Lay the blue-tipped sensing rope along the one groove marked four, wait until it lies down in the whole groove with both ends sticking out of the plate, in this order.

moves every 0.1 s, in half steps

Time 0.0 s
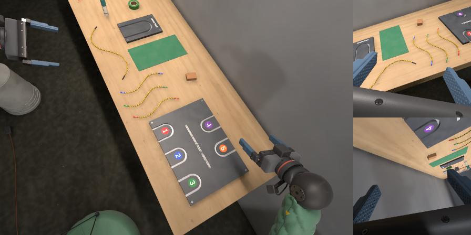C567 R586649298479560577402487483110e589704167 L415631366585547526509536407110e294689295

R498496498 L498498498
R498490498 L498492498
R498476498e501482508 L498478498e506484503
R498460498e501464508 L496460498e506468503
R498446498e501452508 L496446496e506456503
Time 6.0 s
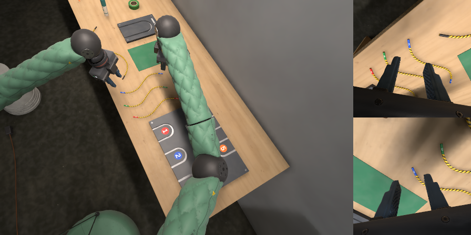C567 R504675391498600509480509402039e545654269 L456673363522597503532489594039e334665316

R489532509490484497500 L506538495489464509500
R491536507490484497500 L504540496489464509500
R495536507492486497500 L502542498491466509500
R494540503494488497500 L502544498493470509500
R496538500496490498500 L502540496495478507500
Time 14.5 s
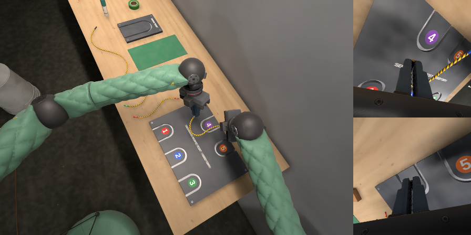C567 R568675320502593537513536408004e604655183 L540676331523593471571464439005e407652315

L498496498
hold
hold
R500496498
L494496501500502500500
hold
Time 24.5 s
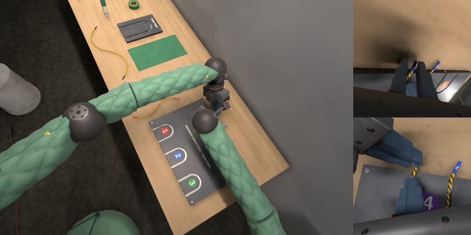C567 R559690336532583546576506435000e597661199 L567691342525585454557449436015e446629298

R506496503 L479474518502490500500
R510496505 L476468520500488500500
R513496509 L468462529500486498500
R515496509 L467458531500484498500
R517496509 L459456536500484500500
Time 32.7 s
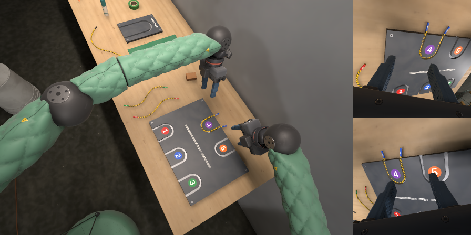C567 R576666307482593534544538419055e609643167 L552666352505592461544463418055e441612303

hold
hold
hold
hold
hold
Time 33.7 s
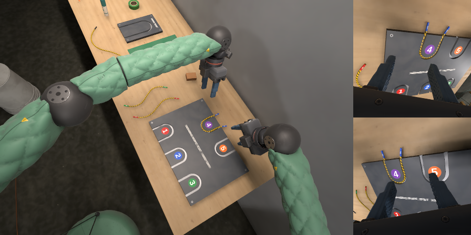C567 R576666307482593534544538419055e609643167 L552666352505592461544463418055e441612303

hold
hold
hold
hold
hold
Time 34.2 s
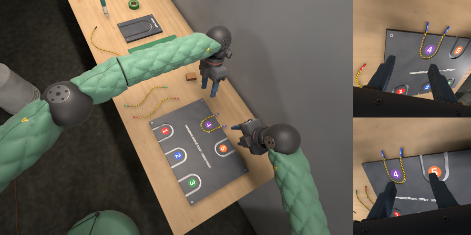C567 R576666307482593534544538419055e609643167 L552666352505592461544463418055e441612303

hold
hold
hold
R489508511504500504474 L501508484495498494474
R480522526510500505460 L509522469491498489460
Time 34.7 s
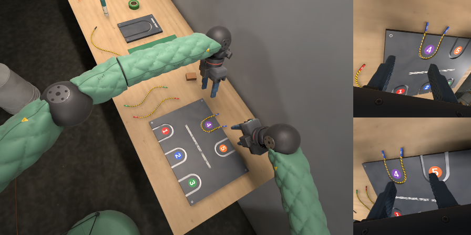C567 R576667308481592535544539419055e609644167 L552666351507591460544461419055e440613304

R473538538515500507460 L514538459489496485460
R470546543517500509460 L518546454489496485460
R466550543517500509468 L520552452489496485472
R469550541515500507500 L520550454489496487500
R471550539510500505500 L516552458491496489500
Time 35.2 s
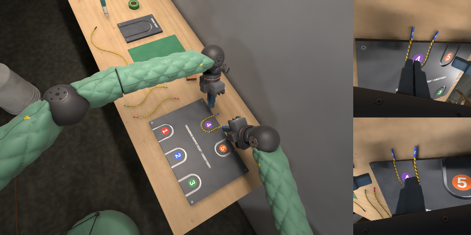C567 R569680319475585546541553425000e606653171 L558679341519585451541448425000e434624308

R475550534508500505500 L515552461493498491500
R482540524 L508540473
R489526511 L503526484
R494512503 L499512492
R496508498 L497508494
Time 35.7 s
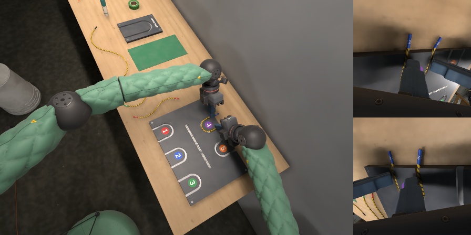C567 R565690324473583549539556427000e604659174 L561690335523583449539444427000e434631307

R498506498 L496506496
R498504500 L496504498
R498502500 L496502498
R498500498
L496498498
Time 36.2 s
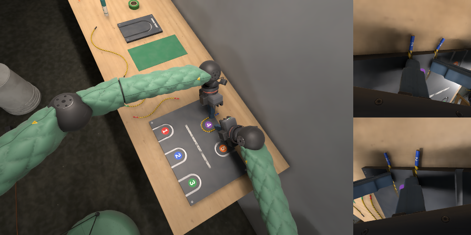C567 R565691324473583549539556427000e603660174 L561691335523583449539444427000e434632306

L496498498
hold
hold
R501484494 L494482503
R505466488500500498510 L491466509502500500510
R512446477496500496500 L484448520504500504500
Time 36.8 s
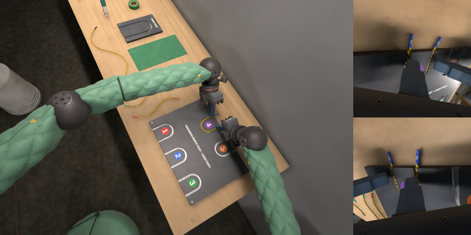C567 R566688323474583549540556427007e604658173 L560687337522583450540445426005e433631307

R517436466490500495526 L478438528507502509526
R525434460487500493500 L475432536511504513500
R526438456485500491518 L473436538513504515518
R528438453483500491500 L470438543513504515500
R526442454485500491511 L469442541511504513511
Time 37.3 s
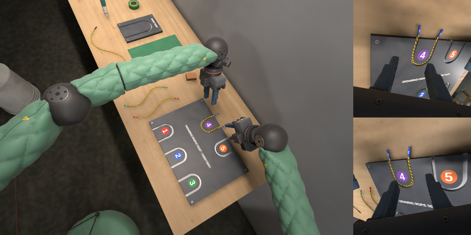C567 R573672312480590538543543421053e608648170 L554672348510590458543457420053e437618306

R523452462487500493500 L473452533509504511500
R516466473492500497500 L478466520507502507500
R507482483494500499500 L483482510505500506500
R499492494498500498500 L490492501502500502500
hold
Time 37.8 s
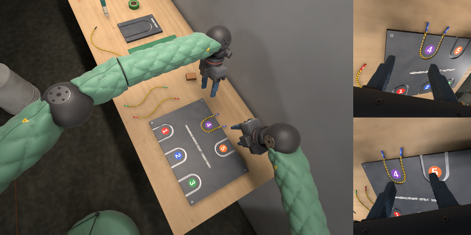C567 R576666307482593533544538419055e609644168 L552666353505592461544463418055e442612303

hold
R498496498
L491498493
hold
R498496498
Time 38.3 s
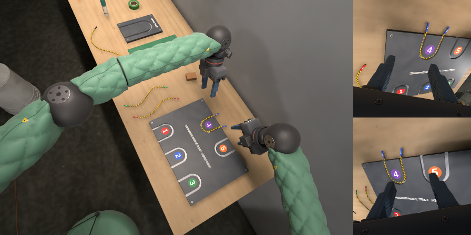C567 R576666307482593533544538419055e609643168 L552666353505592461544463418055e441612303

hold
hold
hold
hold
hold
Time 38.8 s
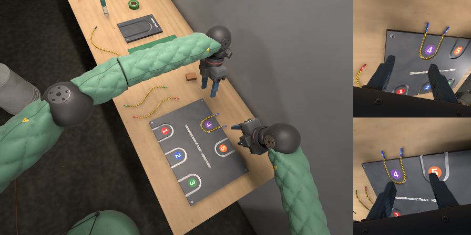C567 R576666307482593533544538419055e609643168 L552666353505592461544463418055e441612303

hold
hold
hold
hold
hold
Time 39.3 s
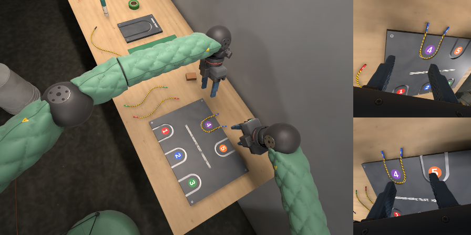C567 R576666307482593533544538419055e609643168 L552666353505592461544463418055e441612303

hold
hold
hold
hold
hold
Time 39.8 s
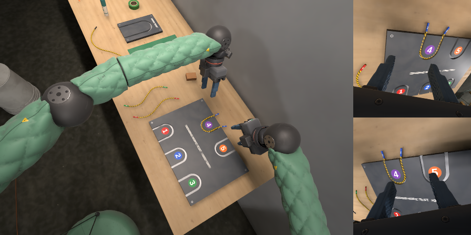C567 R576666307482593533544538419055e609643168 L552666353505592461544463418055e441612303

hold
hold
hold
hold
hold
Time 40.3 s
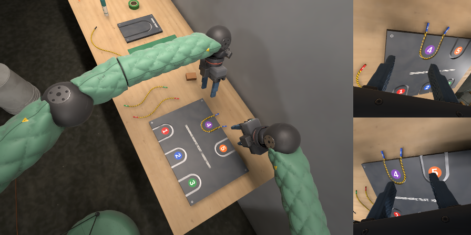C567 R576666307482593533544538419055e609643168 L552666353505592461544463418055e441612303

hold
hold
hold
hold
hold
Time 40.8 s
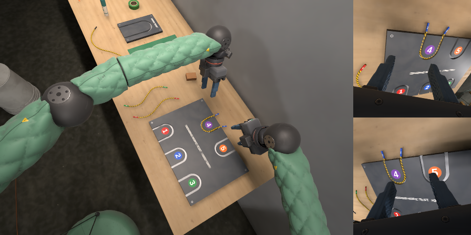C567 R576666307482593533544538419055e609643168 L552666353505592461544463418055e441612303

hold
hold
hold
hold
hold
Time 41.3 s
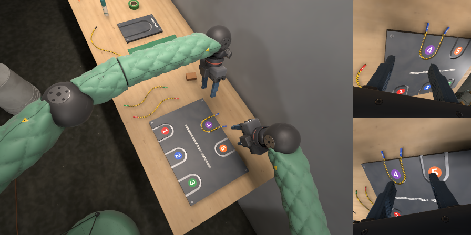C567 R576666307482593533544538419055e609643168 L552666353505592461544463418055e441612303

done
